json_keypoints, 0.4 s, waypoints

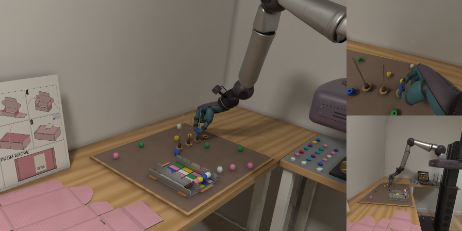R 621 -43 67, 7 37 -93, 98 -17 0, 4, tips 16 32 124, 17 57 126, 7 45 63, -10 43 56, -22 42 51. Base. Camera -160 971 593, 63 -69 -35, -71 -69 9
{"arm": {"points": [613.5, -87.8, 178.0, 609.4, -41.4, 66.8, 633.5, -45.6, 66.8], "thumb": [15.6, 31.5, 123.7], "index": [17.0, 57.0, 125.5], "middle": [6.9, 44.9, 63.2], "ring": [-10.0, 43.0, 56.1], "little": [-21.8, 42.1, 51.0]}, "base": [0.0, 0.0, 0.000]}

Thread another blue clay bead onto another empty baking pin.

{"arm": {"points": [614.0, -92.3, 180.2, 603.1, -44.7, 68.9, 640.6, -51.3, 69.0], "thumb": [14.9, 19.8, 124.0], "index": [15.9, 71.4, 124.9], "middle": [6.9, 44.9, 65.2], "ring": [-10.0, 42.0, 58.1], "little": [-21.5, 41.7, 51.5]}, "base": [-0.1, 0.0, 0.000]}
